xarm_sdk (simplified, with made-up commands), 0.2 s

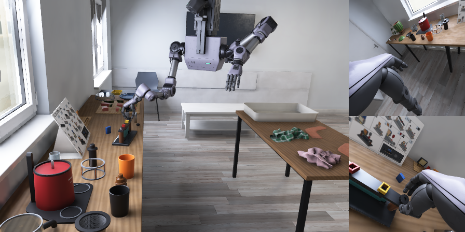R 554 -352 126, -1 1 -100, 31 -95 -1, 32, tips 15 23 124, 23 70 125, 5 70 125, -11 40 63, -27 39 56. L 517 347 406, 0 0 -100, -100 0 0, 96, tips 15 12 123, 26 -105 124, 5 -106 125, -16 -106 122, -40 -102 103. Base. Camera 2310 773 743, -88 -39 -28, -41 91 3
right.set_servo_cartesian([553.6, -351.8, 125.5, -179.5, 0.2, 18.0])
right.set_gripper_position(283)
right.move_thumb(14.8, 23.2, 124.4)
right.move_index(22.5, 70.1, 125.4)
right.move_middle(5.0, 70.4, 125.5)
right.move_ring(-11.4, 40.0, 62.6)
right.move_little(-27.4, 39.0, 56.1)
left.set_servo_cartesian([516.9, 347.2, 406.2, 180.0, 0.0, -90.0])
left.set_gripper_position(850)
left.move_thumb(15.0, 12.0, 123.1)
left.move_index(25.9, -105.4, 124.4)
left.move_middle(5.0, -106.2, 125.3)
left.move_ring(-16.1, -106.3, 121.7)
left.move_little(-39.7, -102.0, 103.2)
base.move(0.0, 0.0, 0.0)

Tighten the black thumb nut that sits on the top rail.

right.set_servo_cartesian([553.5, -352.8, 126.0, -179.9, 0.1, 48.6])
right.move_thumb(14.8, 23.1, 124.3)
right.move_index(22.1, 70.4, 125.3)
right.move_middle(5.0, 70.6, 125.5)
right.move_ring(-11.4, 40.1, 65.6)
right.move_little(-27.5, 38.2, 58.8)
left.set_servo_cartesian([517.0, 347.0, 406.2, 180.0, 0.0, -90.0])
base.move(0.1, 0.1, 0.0)
